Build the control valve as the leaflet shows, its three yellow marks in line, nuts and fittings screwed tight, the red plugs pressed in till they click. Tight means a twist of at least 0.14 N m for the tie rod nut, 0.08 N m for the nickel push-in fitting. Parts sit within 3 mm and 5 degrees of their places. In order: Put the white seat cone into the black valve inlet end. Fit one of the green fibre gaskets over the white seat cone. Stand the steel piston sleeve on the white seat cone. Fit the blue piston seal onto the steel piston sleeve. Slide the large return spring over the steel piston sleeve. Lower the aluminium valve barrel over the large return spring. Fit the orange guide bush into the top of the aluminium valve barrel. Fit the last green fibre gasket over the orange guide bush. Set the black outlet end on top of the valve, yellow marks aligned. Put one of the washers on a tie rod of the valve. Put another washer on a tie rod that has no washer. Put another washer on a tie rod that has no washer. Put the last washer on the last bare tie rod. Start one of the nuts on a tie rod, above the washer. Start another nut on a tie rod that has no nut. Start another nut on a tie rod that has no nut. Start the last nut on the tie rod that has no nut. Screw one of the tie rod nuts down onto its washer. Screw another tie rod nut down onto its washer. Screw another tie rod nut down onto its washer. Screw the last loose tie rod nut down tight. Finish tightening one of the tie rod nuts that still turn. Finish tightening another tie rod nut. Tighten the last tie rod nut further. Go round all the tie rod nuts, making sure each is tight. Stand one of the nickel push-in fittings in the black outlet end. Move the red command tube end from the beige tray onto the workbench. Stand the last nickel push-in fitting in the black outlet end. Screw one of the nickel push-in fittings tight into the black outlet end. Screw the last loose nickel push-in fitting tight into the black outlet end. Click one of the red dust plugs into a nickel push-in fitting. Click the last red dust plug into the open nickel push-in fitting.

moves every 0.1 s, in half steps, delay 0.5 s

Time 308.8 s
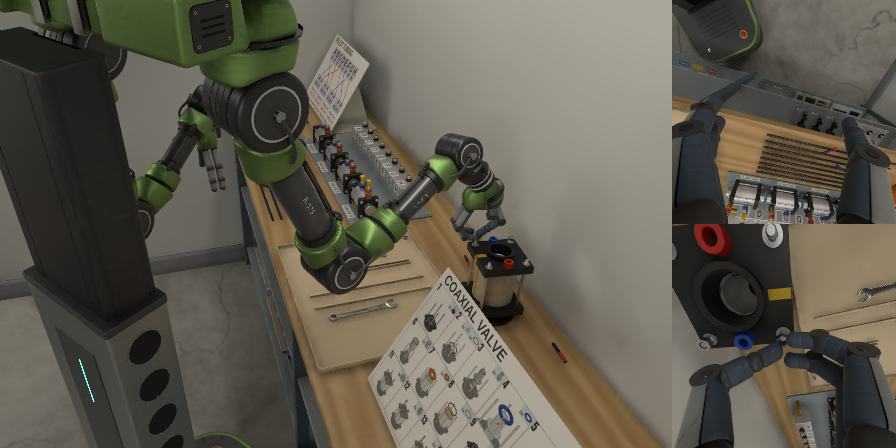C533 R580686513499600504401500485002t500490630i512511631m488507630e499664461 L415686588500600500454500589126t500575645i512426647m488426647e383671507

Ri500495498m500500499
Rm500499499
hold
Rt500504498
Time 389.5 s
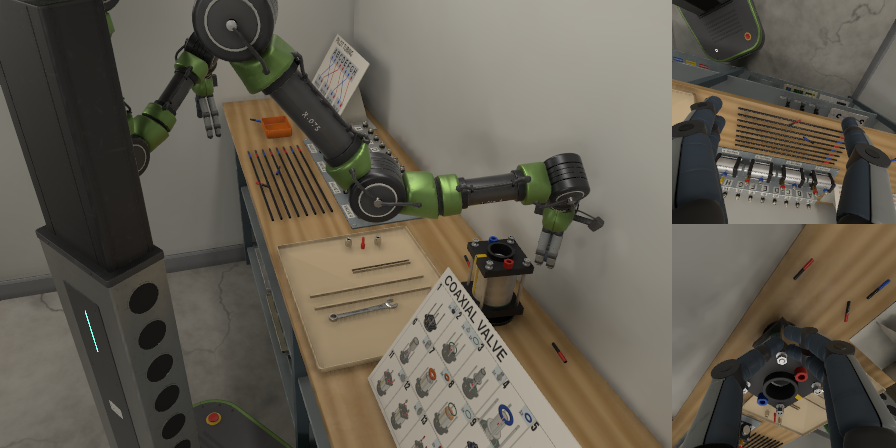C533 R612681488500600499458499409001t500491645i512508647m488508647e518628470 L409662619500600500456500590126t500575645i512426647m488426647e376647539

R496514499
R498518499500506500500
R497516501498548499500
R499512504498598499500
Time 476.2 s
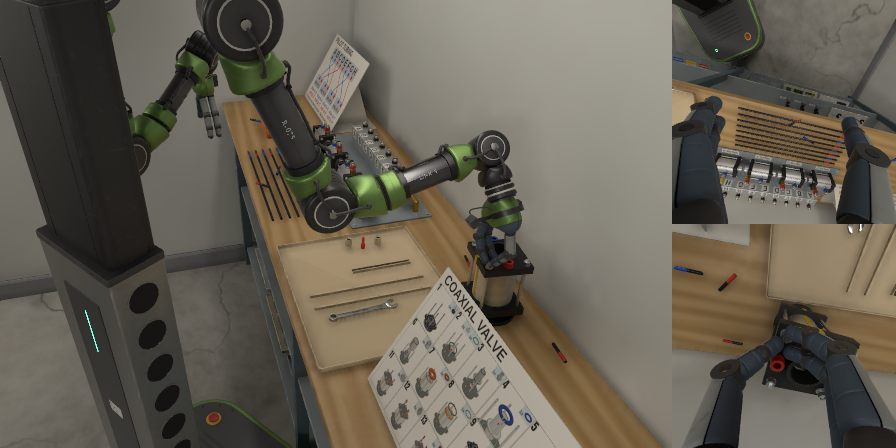C533 R585683490499600501442499581000t500491645i512509647m488506644e494641479 L410662619500600500456500590126t500575645i512426647m488426647e376647539

R501504492500646500500
R498500493498664499500t500501499
R494496494496654499500
R492482497496572499500
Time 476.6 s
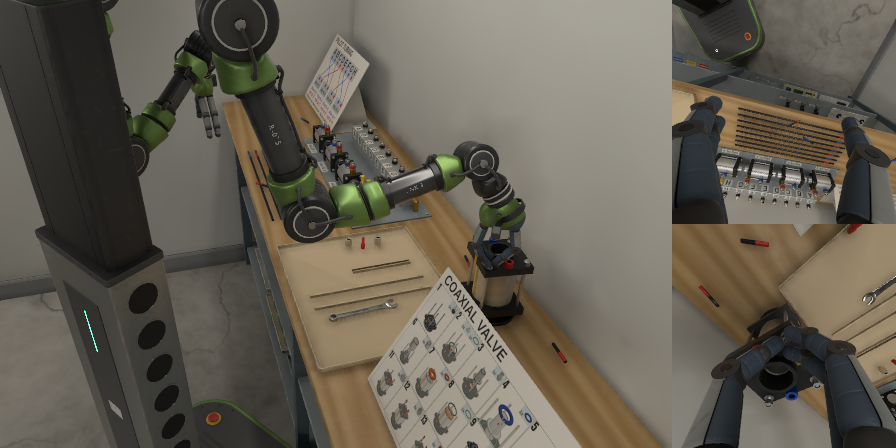C533 R585684490499600500405499531000t500491646i512508647m488506643e486644475 L409662619500600500456500590126t500575645i512426647m488426647e376647539

R496470501498476499500t500501499
R502470501498396499500i500501501
R504478493500358500500t500499500
R496488463499346497500t500499501
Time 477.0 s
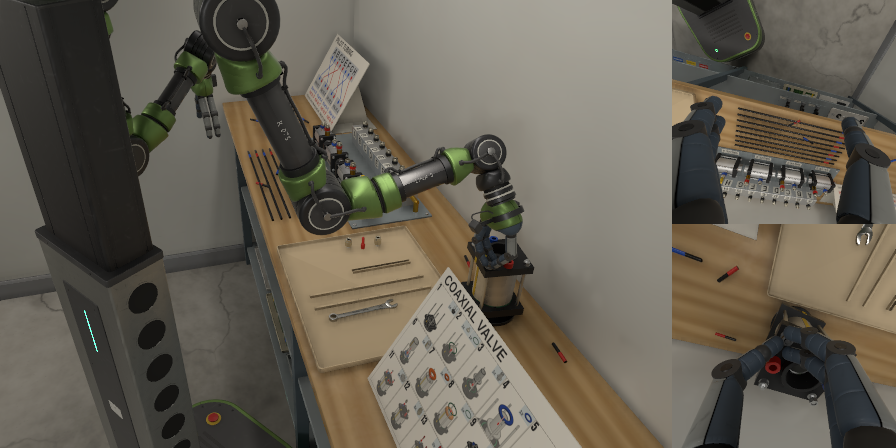C533 R584684489499600501448498585000t500491646i512508646m488505643e492641478 L409662619500600500456500590126t500575645i512426647m488426647e376647539

R485494432501350498500
R480498430499382496500
R478502448500426494500
R483504475
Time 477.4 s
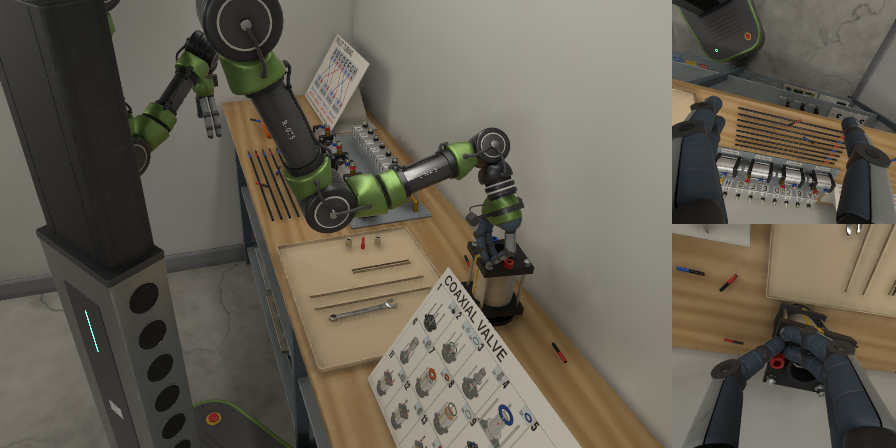C533 R584681490499600501442499581000t500492645i512508647m488506644e494641479 L410662619500600500456500590126t500575645i512426647m488426647e376647539

hold
R494500498
hold
hold
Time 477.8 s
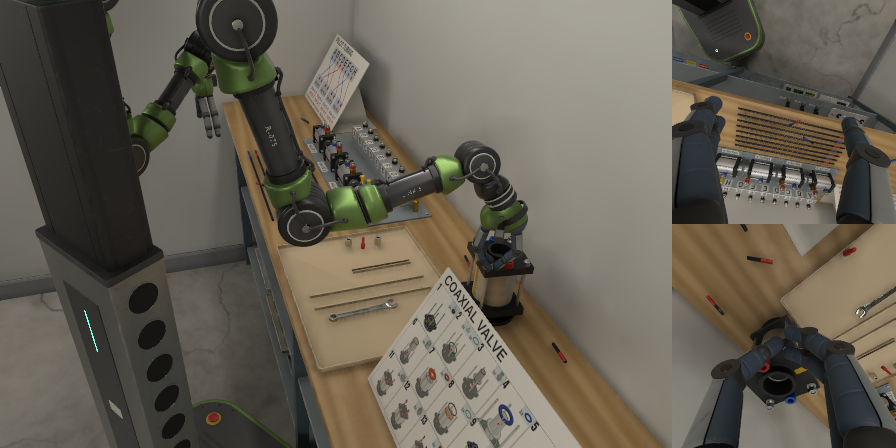C533 R583680483498600500404498527000t500491646i512509647m488506644e484644473 L409662619500600500456500590126t500575645i512426647m488426647e376647539

hold
hold
hold
hold
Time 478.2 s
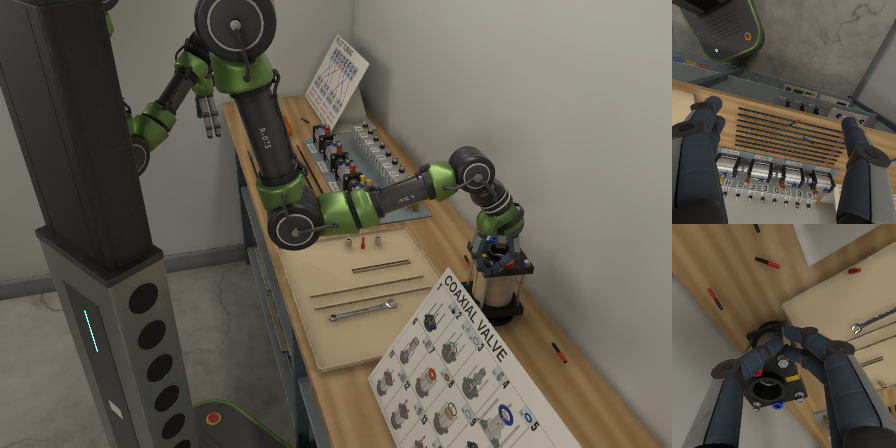C533 R581681480500600500401500511000t500491646i512509647m488506644e480645471 L409662619500600500456500590126t500575645i512426647m488426647e376647539

hold
hold
hold
R498498499
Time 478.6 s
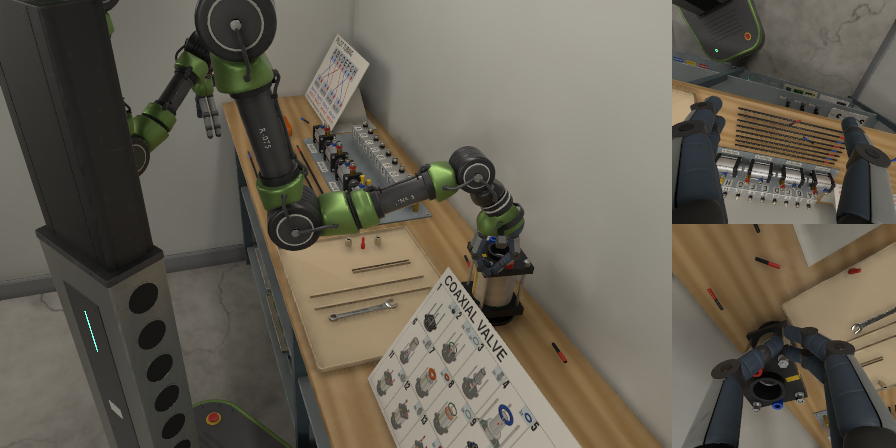C533 R581681479500600500401500511000t500491646i512509647m488506644e480645471 L409662619500600500456500590126t500575645i512426647m488426647e376647539

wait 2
R511498542
R522500577501500503500
R523500580
R516500552
R507504523
R500508506
R496514499
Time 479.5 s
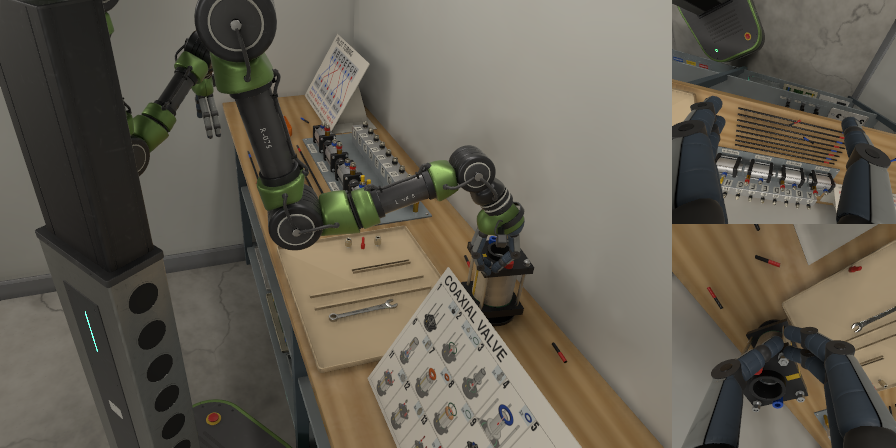C533 R582681482500600500401500511000t500491646i512509647m488506644e480645472 L409662619500600500456500590126t500575645i512426647m488426647e376647539

R497518497500508500500
R501516496500550500500
R504514495500598500500i500499500
R504512493500638500500
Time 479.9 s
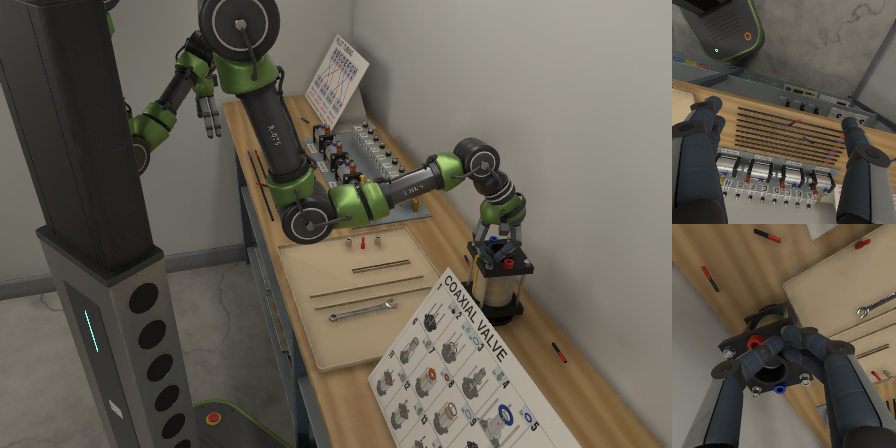C533 R585682491499600500401499511000t500491646i512509647m488506644e485644474 L410662619500600500456500590126t500575645i512426647m488426647e376647539

R505510491498658499500i500502501
R500506494499666497500i500504503
R497500497497652497500i500506503
R496490499497570497500i500505503
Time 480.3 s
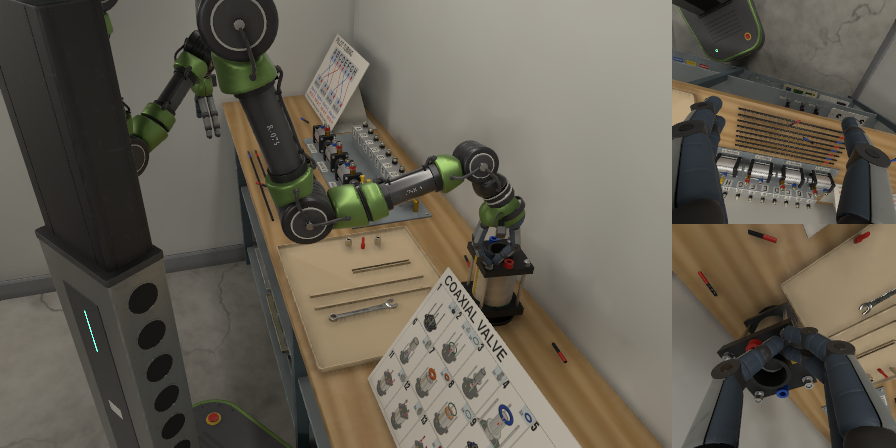C533 R585683490499600501403499523000t500491646i512508646m488506644e485644474 L409662619500600500456500590126t500575645i512426647m488426647e376647539

R497486501496474499500i500506504
R504482501498396499500i500506503
R507486498500356500500i500503501
R506496500501340498500i500498498
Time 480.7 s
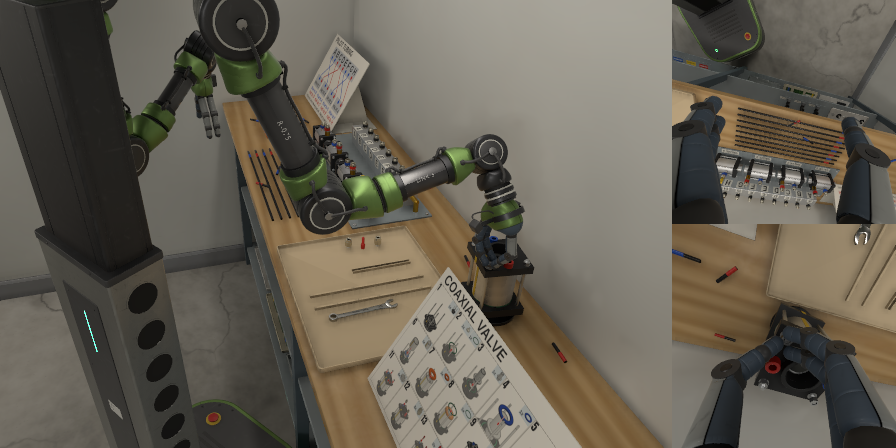C533 R584684490499600502449498586000t500491646i512507646m488506644e493641478 L409662619500600500456500590126t500575645i512426647m488426647e376647539

R503508503499352496500i500496498
R499516502499432496500i500496498
R496516501499528496500
R498510495501606498500i500495497
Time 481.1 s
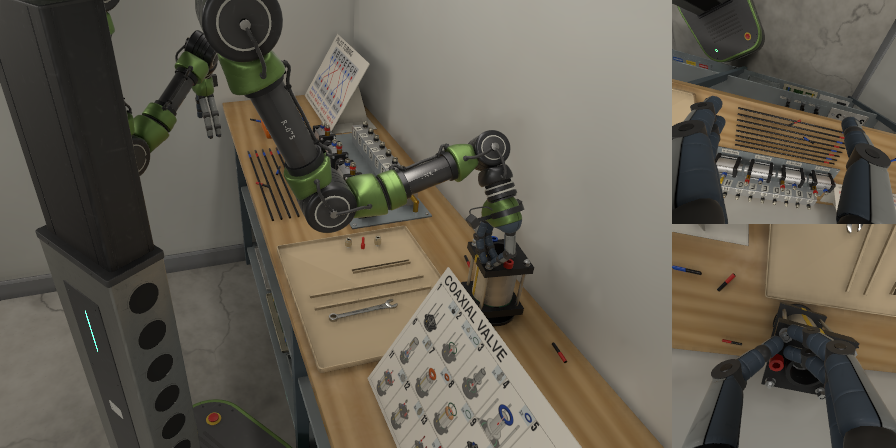C533 R585683490499600501442498582002t500491646i512513650m488506644e495641479 L410662619500600500456500590126t500575645i512426647m488426647e376647539

R502504494501646498500i500494497
R500500494499662497500
R497496497497652497500t500502499i500497500
R496490499497572497500t500503499i500500502
